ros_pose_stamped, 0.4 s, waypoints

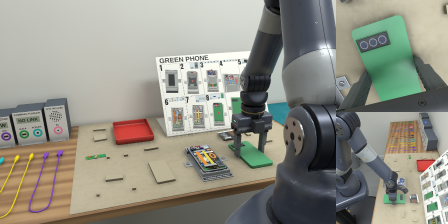R 326 -205 15, 0 0 -100, -45 -89 0, 71. Base. Camera -87 488 427, 71 -62 -34, -67 -74 -3
pose: {position: {x: 0.3256, y: -0.2053, z: 0.0154}, orientation: {x: 0.972, y: -0.234, z: 0.001, w: 0.001}}
gripper: {position: 0.0709}
base: {forward: 0.0000, left: 0.0000, turn_left: 0.000}

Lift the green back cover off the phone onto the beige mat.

pose: {position: {x: 0.3253, y: -0.2046, z: 0.0151}, orientation: {x: 0.972, y: -0.234, z: 0.001, w: 0.001}}
gripper: {position: 0.0859}
